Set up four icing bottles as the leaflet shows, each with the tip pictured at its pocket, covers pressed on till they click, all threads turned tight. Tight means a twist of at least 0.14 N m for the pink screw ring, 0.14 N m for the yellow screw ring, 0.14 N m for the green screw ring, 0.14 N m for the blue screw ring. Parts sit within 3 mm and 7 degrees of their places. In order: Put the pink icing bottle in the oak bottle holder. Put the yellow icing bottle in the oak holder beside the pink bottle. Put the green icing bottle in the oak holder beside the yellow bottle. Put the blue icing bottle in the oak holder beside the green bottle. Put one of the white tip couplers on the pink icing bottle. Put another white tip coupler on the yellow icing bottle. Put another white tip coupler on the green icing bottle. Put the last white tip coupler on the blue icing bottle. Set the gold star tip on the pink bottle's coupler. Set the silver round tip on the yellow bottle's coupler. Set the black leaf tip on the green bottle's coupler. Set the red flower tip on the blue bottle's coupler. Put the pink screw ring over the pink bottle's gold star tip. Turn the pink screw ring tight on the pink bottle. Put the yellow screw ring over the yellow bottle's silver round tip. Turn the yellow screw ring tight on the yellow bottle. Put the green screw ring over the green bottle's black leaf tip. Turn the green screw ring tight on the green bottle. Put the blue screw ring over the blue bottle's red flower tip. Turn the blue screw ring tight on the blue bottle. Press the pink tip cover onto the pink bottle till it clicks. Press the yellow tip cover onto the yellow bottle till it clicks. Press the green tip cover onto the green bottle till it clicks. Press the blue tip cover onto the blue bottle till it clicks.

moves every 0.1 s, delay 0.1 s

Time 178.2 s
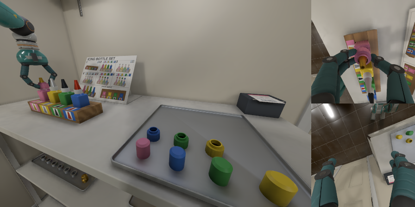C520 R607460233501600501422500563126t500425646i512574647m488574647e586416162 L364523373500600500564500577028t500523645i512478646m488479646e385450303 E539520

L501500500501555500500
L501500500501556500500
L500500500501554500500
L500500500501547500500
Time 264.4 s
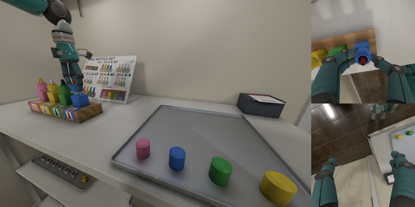C520 R607460233501600501422500563126t500425646i512574647m488574647e586416162 L420521352500600500575500434029t500524645i512477646m488478646e379442293 E539520

L499501501501554500500
L499501501500554500500
L500501501500552500500
L500501501500544500500e499504501
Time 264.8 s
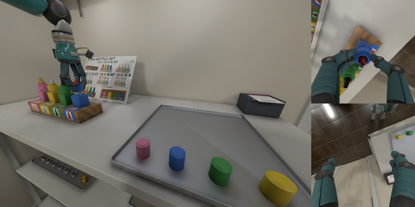C520 R607460233501600501422500563126t500425646i512574647m488574647e586416162 L420521352500600500505500400029t500524645i512477646m488478646e380442293 E539520

L500501501501534500500
L500501501500519500500
L500501501500506500500
hold
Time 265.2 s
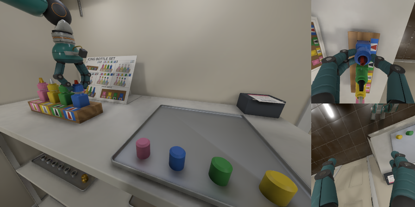C520 R607460233501600501422500563126t500425646i512574647m488574647e586416162 L420521353500600500464500407029t500524645i512477646m488478646e379443293 E539520

L500501500
Lt500488496i500509498m500509498
Lt500496499i500503499m500503499
L500501500500499500500t500501500i500499500m500499500
L500500500500497500500t500502500i500498500m500498500
L501500500500493500500t500503500i500497500m500497500
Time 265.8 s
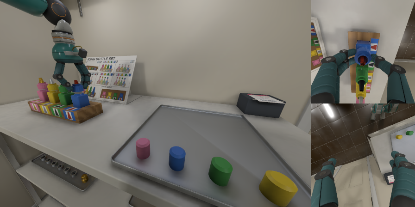C520 R607460233501600501422500563126t500425646i512574647m488574647e586416162 L420521352500600500465500406032t500526645i512476646m488477646e379443293 E539520

L501500500500482500500i500497500
L501500500500469500500t500502500i500498500m500498500
L500500499499457500500t500501500m500498500
L500500499499448499500i500499500m500498500
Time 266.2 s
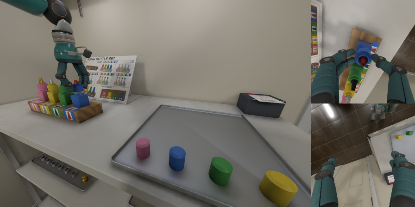C520 R607460233501600501422500563126t500425646i512574647m488574647e586416162 L420521352500600500499500400037t500529645i512473646m488475646e379443293 E539520

L500500500500445500500m500498500
L500500500500445500500
L501500501500445500500e499502500
L501500501499445500500
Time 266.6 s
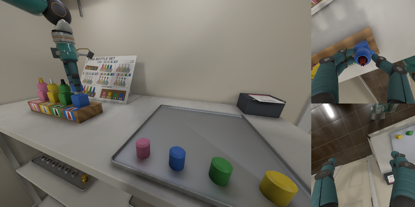C520 R607460233501600501422500563126t500425646i512574647m488574647e586416162 L420521352500600500572500431039t500529645i512473646m488473646e380442293 E539520

L501500501499445500500
L500500500499445500500
L500500500500445500500
L500500500500445500500
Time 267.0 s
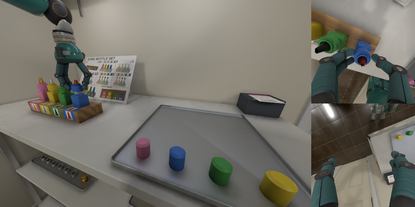C520 R607460233501600501422500563126t500425646i512574647m488574647e586416162 L421521352500600500600500506039t500529645i512473646m488472646e380442293 E539520

L500500501500445500500
L500500501499445500500
L500500500499445500500e499502500
L500500500499444500500
